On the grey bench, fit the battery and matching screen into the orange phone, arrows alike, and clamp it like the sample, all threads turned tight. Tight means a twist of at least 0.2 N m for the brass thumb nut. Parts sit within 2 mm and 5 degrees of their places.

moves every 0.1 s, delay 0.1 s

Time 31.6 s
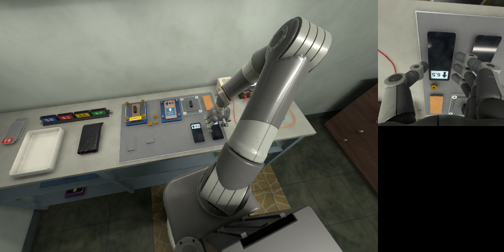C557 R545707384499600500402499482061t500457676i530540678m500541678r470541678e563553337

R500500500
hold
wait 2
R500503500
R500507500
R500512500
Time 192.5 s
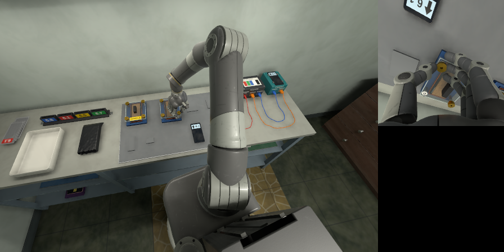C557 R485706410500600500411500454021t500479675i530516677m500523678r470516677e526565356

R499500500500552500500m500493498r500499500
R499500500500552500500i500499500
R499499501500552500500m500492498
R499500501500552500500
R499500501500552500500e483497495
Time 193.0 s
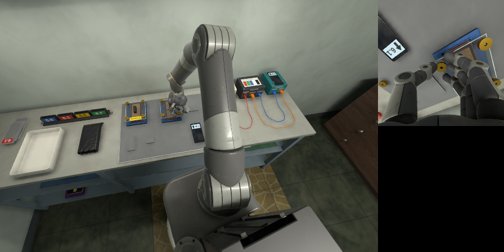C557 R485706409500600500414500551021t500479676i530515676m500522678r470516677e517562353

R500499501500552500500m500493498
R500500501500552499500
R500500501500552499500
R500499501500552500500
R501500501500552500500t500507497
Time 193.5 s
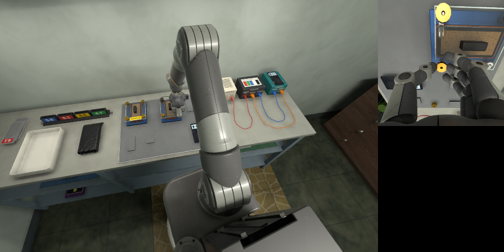C557 R485706409500600500498500600021t500479676i530515676m500522678r470515677e506560350

R501500501500552500500
R501500501500552500500i500501500
R501500501500552500500
R501499501500552499500t500509497i500499500e481503494
R501500500500552499500i500499500
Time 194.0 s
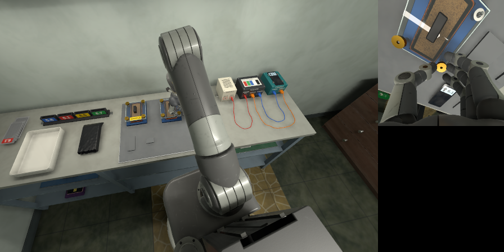C557 R485706410500600500589500546021t500478676i530516676m500522678r470515677e493561346

R502500500500552500500
R502499500500552500500t500507498m500494498
R501500500500552500500t500503499m500498499
R501500499500549500500t500499500i500501500m500501500r500501500
R501500499500531500500t500498500i500503500m500502500r500502500
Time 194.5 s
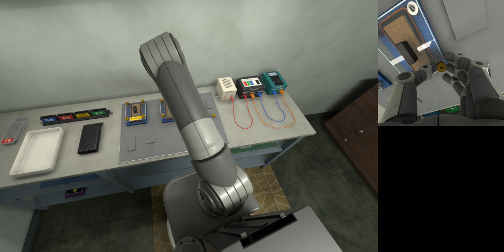C557 R485706410500600500591500458021t500478676i530515676m500523678r470515677e483564343

R501500500500509500500t500497500i500504500m500503500r500504500
R501500500500482499500t500496500i500505500m500504500r500505500
R501500500500460499500m500502500
R500499500500451500500
R500500500500449500500i500504501r500504501
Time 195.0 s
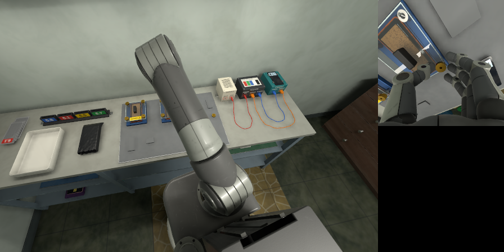C557 R485706410500600500592500461030t500474676i530520676m500527679r470520677e483564343

R500500499500449500500i500504501m500499500r500504501
R500500500500450500500i500504501
R500500500500450500500i500503501
R500500500500450500500
R500499500499450500500r500501501
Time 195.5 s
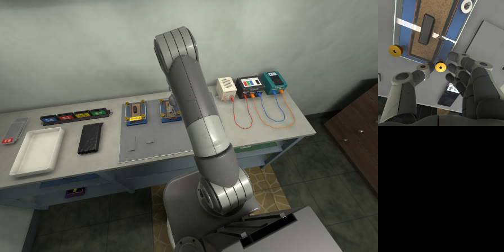C557 R485706410500600501584499555030t500473676i530524678m500526678r470524678e494561346

R500499500499450500500
R500500500500450500500r500501500
R500500499500450500500
R500500499500450500500
R500500500500450500500
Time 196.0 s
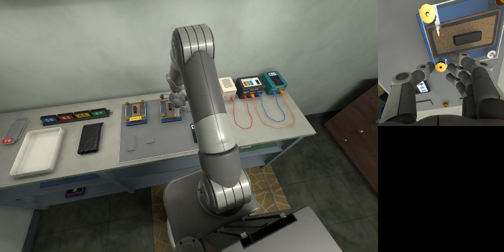C557 R485706410500600500501500600030t500473676i530525678m500526678r470525678e505560350

R501500500499450500500e524503508
R500500500499450500500
R500500501500450500500
R500500500500450500500
R500500499500450500500
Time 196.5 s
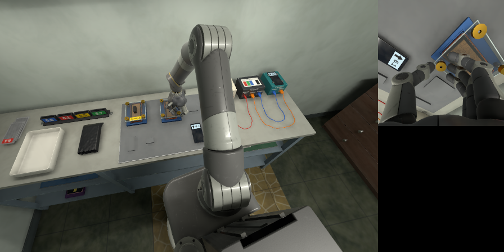C557 R485706410500600500418500557030t500473676i530525678m500526678r470526678e516562353

R500501500500449500500
R500500500500449500500
R500500500500450500500
R500501500500450500500
R500500500500450500500
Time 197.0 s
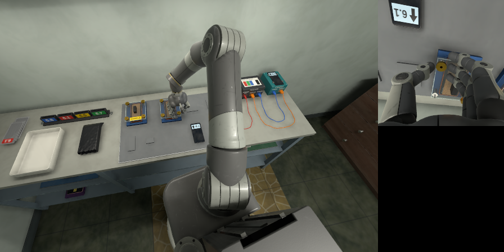C557 R485706410500600500411500455030t500473676i530525678m500526678r470525678e528565356

R500499500500450500500
R500500500500450500500
R500501500500450500500
R500500500500450500500t500504500i500497500m500496500r500497500
R500500500500450500500t500505500i500495500m500494500r500496500
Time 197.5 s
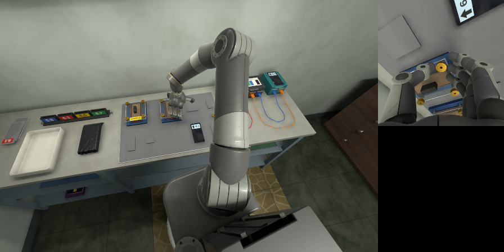C557 R485706410500600500478500403030t500473676i530525678m500526678r470525678e534568358

R500500500500452500500t500505500m500494500r500496500
R501500500500469500500t500504500i500496500r500496500
R500500500500489500500t500502499i500500499m500498499r500501500
Rt500506498i500499499m500496498r500499499
Rt500509496i500498499m500494497r500498499
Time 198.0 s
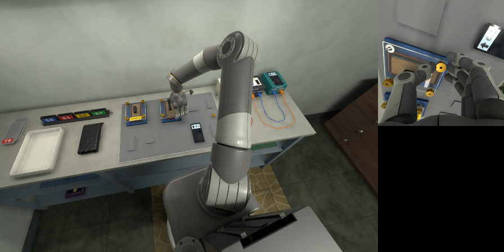C557 R485706410500600500543500410022t500476676i530520678m500522679r470521678e538571359

R500500499500503500500i500497499r500497499
R500500499500520500500t500509497m500493498r500497500
R500499499500539500500m500492498e493495498
R500499499500549500500i500499500r500499500
R500499499500551500500i500499500
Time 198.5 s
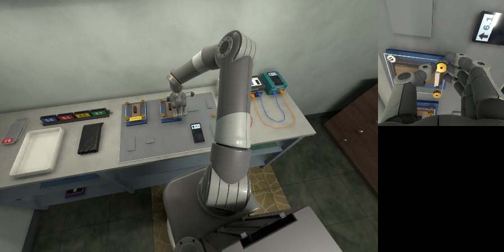C557 R485706410500600500514500401021t500478675i530518676m500522678r470518677e537570358

R500499499500551500500
R500499499500551500500i500499500r500499499
R499499499500550500500
R499499500500550500500r500499500
R499499500500551500500
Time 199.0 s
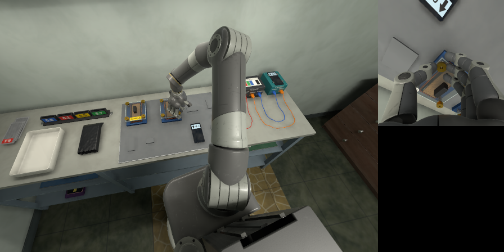C557 R485706410500600500426500433021t500478675i530516676m500522679r470517676e529566356

R499499500500550500500m500491497
R499499500500550500500
R499499500500550500500e486496496
R500499501500550500500
R500499501500550500500t500509497
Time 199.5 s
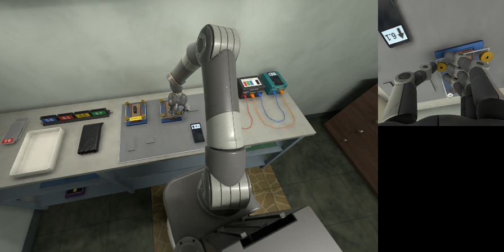C557 R485706409500600500406500533020t500478675i530516676m500522678r470517677e519562354

R499499501500550500500
R500499501500551500500
R500499501500551500500
R500499501500550500500
R500499501500550499500
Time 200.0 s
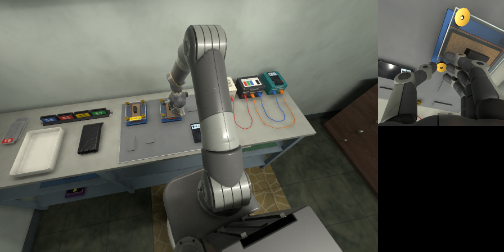C557 R485706409499600500466500594020t500479675i530516676m500522678r470517677e511561352

R501499501500550499500
R501499501500550500500
R501499501500550500500
R501499501500550500500
R501499501500550500500
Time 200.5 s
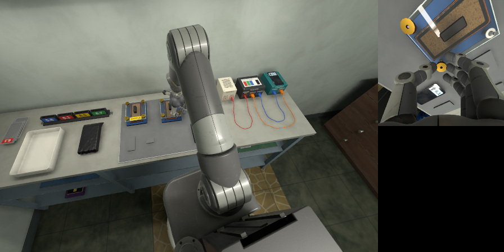C557 R485706409500600500558501581020t500478676i530516676m500522678r470517677e499561348

R502499500500551499500
R502499500500551499500i500499500
R501500500500550500500e482504494
R502500500500550500500t500507498m500493498
R502499500500550500500t500502499i500501500m500497499
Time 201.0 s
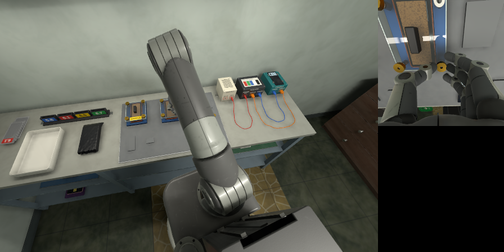C557 R485706410500600500600500497020t500479676i530516676m500522678r470517677e489562345

R501499499500548499500t500499500m500501500r500501500
R501500499500531499500t500498500i500503500m500502500r500502500
R501500500500508500500t500497500i500504500m500503500r500504500
R501500500500481500500t500496500i500505500m500504500r500505500
R501500500500460500500m500502500
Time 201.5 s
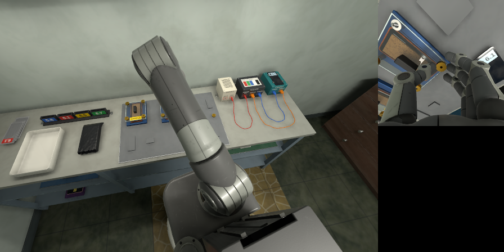C557 R485706410500600500577500437025t500476676i530518676m500524679r470518677e480565342

R500500499500451500500
R500500499500449500500i500503501r500503501
R500500500500449500500i500503501e524494508
R500500500500450500500i500503501
R500500500500450500500r500502501
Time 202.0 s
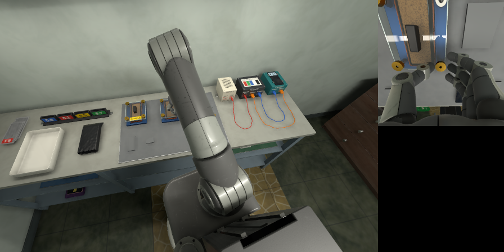C557 R485706410500600500598500521030t500473676i530523677m500526679r470523677e491561345

R500499500500450500500
R500499500500450500500i500501501
R500500500500450500500
R500500500499450500500
R500500500499450500500
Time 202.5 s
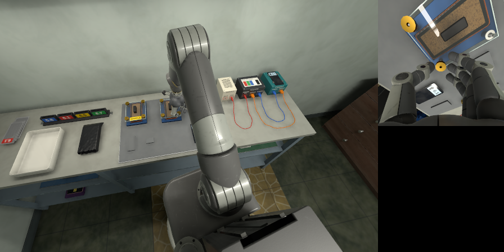C557 R485706410500600500529500596030t500473676i530525678m500526679r470525678e504560350

R500500500500450500500
R500500500500450500500
R500500499500450500500
R500500499500450500500
R500500500500450500500
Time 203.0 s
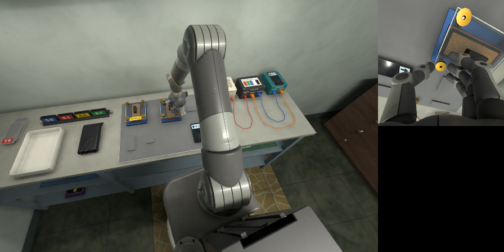C557 R485706410500600500445500583030t500473676i530525678m500526679r470525678e512561352

R500500500500450500500
R500500500500450500500
R500500500499450500500
R500500500499450500500
R500500500500450500500
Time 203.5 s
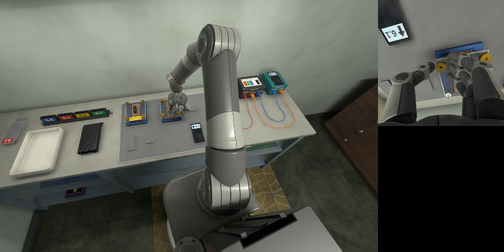C557 R485706410500600500400500491030t500473676i530525678m500526679r470525678e524564355

R500501500500449500500
R500500500500449500500
R500500500500450500500e518508504
R500500500500450500500
R500500500500450500500
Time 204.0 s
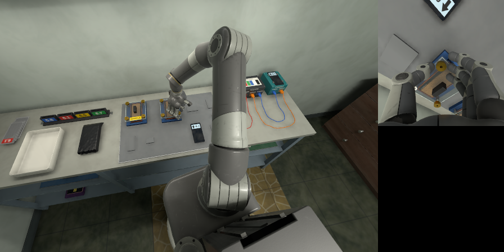C557 R485706410500600500452500412030t500473676i530525678m500526679r470525678e533568358

R500500500500450500500t500504500i500496500m500495500r500496500
R500501499500450500500t500505500i500494500m500494500r500495500
R500500500500452500500t500505500m500494500r500494500
R500500500500469500500t500502499i500499499m500498499r500499499
R500500500t500505498i500499499m500497498r500499499
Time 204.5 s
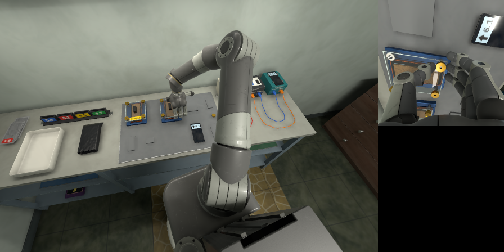C557 R485706410500600500535500407023t500476676i530520678m500522679r470521678e538570359

R500500500500499500500t500508497i500498499m500495498r500498499
Rt500509497i500497499r500497499
R500499499500502500500t500509497i500496499m500493498r500496499
R500499499500519500500
R500500499500540500500
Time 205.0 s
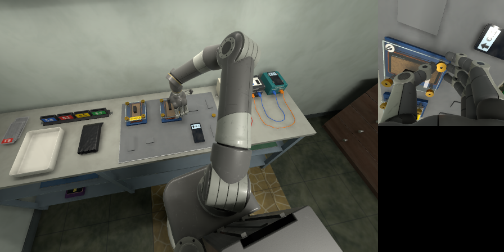C557 R485706410500600500543500410021t500478675i530518677m500522678r470518677e539571359

R500499499500550500500m500492498
R500499499500551500500i500499500r500499500
R500499499500551500500e491494498
R500499499500550500500
R500500499500550500500
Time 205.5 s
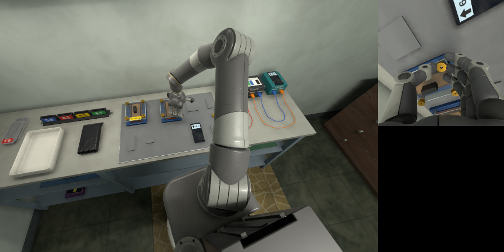C557 R485706410500600500449500414021t500478675i530516677m500522679r470516677e532567357

R500499500500551500500
R499499500500550500500
R499499500500550500500
R500499500501550500500
R500499500501550500500
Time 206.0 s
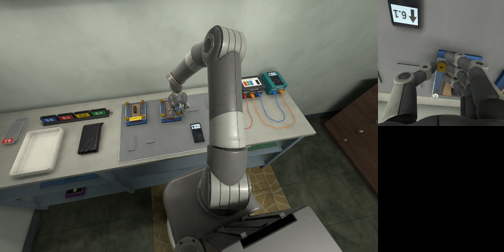C557 R485706410500600500401500484021t500478675i530515677m500522679r470516677e525564356

R499499500500551500500
R499499501500551500500
R500499501500550500500i500499500m500491497
R500499501500550500500
R500499501500550500500r500499500
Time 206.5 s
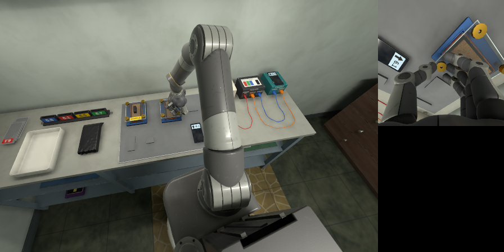C557 R485706409500600500432500573020t500478675i530515677m500522679r470516677e515561353

R500499501500550500500
R500499501500550500500
R500499501500550500500
R500499501500550500500
R501499501500550500500
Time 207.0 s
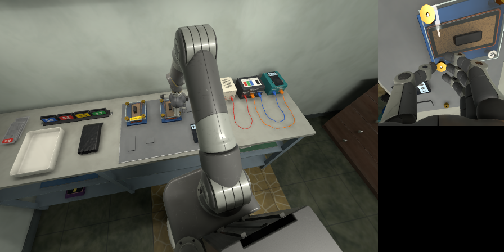C557 R485706409500600500522500598020t500478675i530515677m500522678r470515677e505560350

R501499501500550499500
R501499501500550499500t500509497
R501499500500550500500
R501499500500550500500e484502494
R501500500500550500500
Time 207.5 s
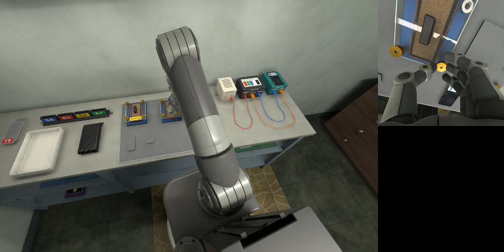C557 R485706410499600500596501528020t500478675i530515677m500522679r470515677e492562346

R501500500500551500500t500507498m500493498
R501499500500551499500t500502499m500497499
R501499500500548499500t500499500i500501500m500501500r500501500
R501499500500530500500t500498500i500502500m500502500r500502500
R501500499500508500500t500497500i500504500m500503500r500504500
